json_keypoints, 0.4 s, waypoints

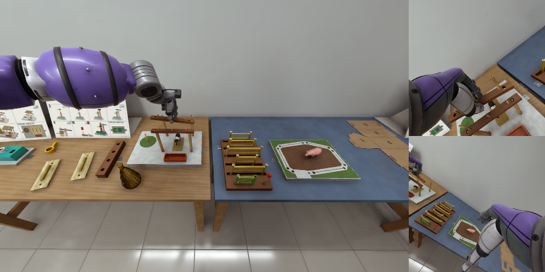R 274 -400 471, 0 0 -100, 100 0 0, 96, tips 15 -12 123, 21 106 124, 4 106 125, -13 107 122. L 605 131 211, -1 0 -100, -100 7 1, 11, tips 15 -30 125, 23 -56 125, 7 -56 125, -10 -43 56. Base. Head 0 45. Camera 154 0 550, 71 0 -70, 0 -100 0
{"right": {"points": [273.5, -400.4, 591.1, 215.7, -400.1, 471.0, 331.7, -400.1, 471.2], "thumb": [14.9, -12.0, 123.1], "index": [21.1, 105.7, 124.2], "middle": [3.9, 106.3, 125.3], "ring": [-12.6, 106.7, 121.6]}, "left": {"points": [606.2, 131.3, 331.2, 589.9, 132.5, 211.3, 620.7, 130.4, 211.1], "thumb": [14.7, -30.3, 124.5], "index": [23.3, -55.8, 125.2], "middle": [6.7, -56.5, 124.8], "ring": [-9.9, -42.8, 56.1]}, "base": [0.0, 0.0, 0.000], "head": [0.001, 0.780]}

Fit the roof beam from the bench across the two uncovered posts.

{"right": {"points": [274.0, -400.4, 590.3, 216.0, -400.3, 470.3, 332.0, -400.3, 470.3]}, "left": {"points": [683.6, 133.7, 323.2, 673.3, 133.7, 203.2, 693.3, 133.4, 203.2], "thumb": [16.6, -46.9, 119.0], "index": [21.8, -47.2, 122.3], "middle": [5.8, -49.1, 121.2], "ring": [-9.9, -42.5, 56.1]}, "base": [0.8, 0.0, 0.000]}
